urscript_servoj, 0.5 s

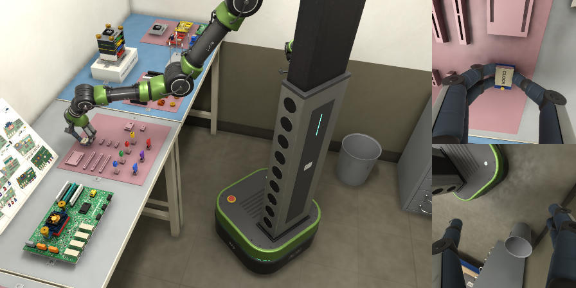R joints 35 19 32 -4 -109 -6, 293 -377 680, -26 18 -95, 83 -46 -31, 126, tips 0 -75 146, 12 74 147, -12 74 147. L joints 64 29 61 18 -58 149, 369 755 878, -6 -5 -100, 79 62 -7, 21, tips 0 19 144, 12 -19 146, -12 -19 146. Torso joints 715. Base. Camera -868 1044 2000, 57 -44 -70, -60 -80 2
servoj([0.6135, 0.3329, 0.5570, -0.0651, -1.9037, -0.0991]) # right
rq_move(0) # right
set_thumb([0.000, -0.075, 0.146]) # right
set_index([0.012, 0.074, 0.147]) # right
set_middle([-0.012, 0.074, 0.147]) # right
servoj([1.1171, 0.5050, 1.0583, 0.3099, -1.0093, 2.5990]) # left
rq_move(213) # left
set_thumb([0.000, 0.019, 0.144]) # left
set_index([0.012, -0.019, 0.146]) # left
set_middle([-0.012, -0.019, 0.146]) # left
set_torso([0.715])
set_base([0.000, 0.000, 0.0000])

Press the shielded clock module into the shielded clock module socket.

servoj([0.9821, 0.4772, 1.3666, 0.2506, -1.2765, 2.7229]) # left
rq_move(246) # left
set_thumb([0.000, -0.012, 0.127]) # left
set_index([0.012, 0.009, 0.133]) # left
set_middle([-0.012, 0.008, 0.134]) # left
set_base([0.000, 0.000, -0.0003])
